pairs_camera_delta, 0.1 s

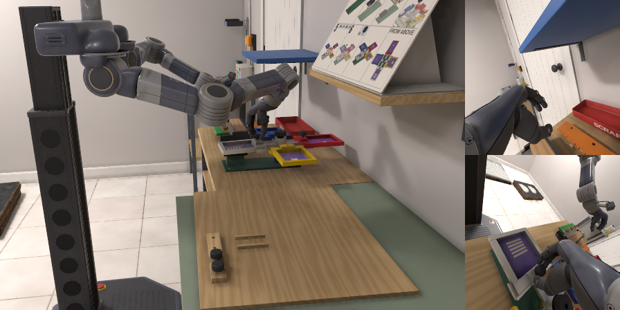R 87 -67 1543, 2 95 31, -62 -23 75, 22, tips 15 29 124, 24 66 125, 7 66 125, -10 40 66, -21 39 60. L 36 -251 1957, 56 59 58, -14 76 -64, 33, tips 15 -23 124, 24 -71 125, 7 -71 125, -10 -41 66, -21 -39 60. Base. Camera 517, -2 -95 -31

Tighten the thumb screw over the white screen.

R: position x=+0 y=+0 z=+0 rotation rx=-0.2 ry=+0.0 rz=-0.4 grip=-19 thumb thumb_x=+2 thumb_y=+24 thumb_z=-9 index index_x=-2 index_y=-13 index_z=-4 middle middle_x=-1 middle_y=-14 middle_z=-5 ring ring_x=+0 ring_y=+0 ring_z=-3 little little_x=+1 little_y=+0 little_z=-3 | L: position x=+0 y=+0 z=-1 grip=+1 thumb thumb_x=+0 thumb_y=-1 thumb_z=+0 index index_x=+0 index_y=+1 index_z=+0 middle middle_x=+0 middle_y=+0 middle_z=+0 ring ring_x=+0 ring_y=+0 ring_z=+0 little little_x=+0 little_y=+0 little_z=+0 | base forward=+0 left=+0 turn_left=+0.0
